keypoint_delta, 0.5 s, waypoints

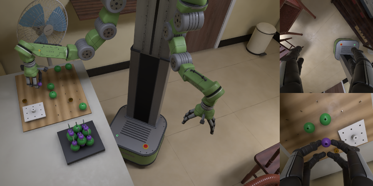R -512 1049 982, -1 100 0, -1 0 -100, 20, tips 18 -18 147, 18 18 146, -18 9 144, -18 -9 144. L 385 1006 719, 0 100 0, -93 0 37, 126, tips 18 74 147, 18 -74 147, -18 -74 147, -18 74 147. Base. Camera 1993, 6 74 67, 100 -8 0

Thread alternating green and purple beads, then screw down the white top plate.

R598471401510500484497500515t500507498i500490497m500500500r500500500 L500500500500500501500500501 B500500500
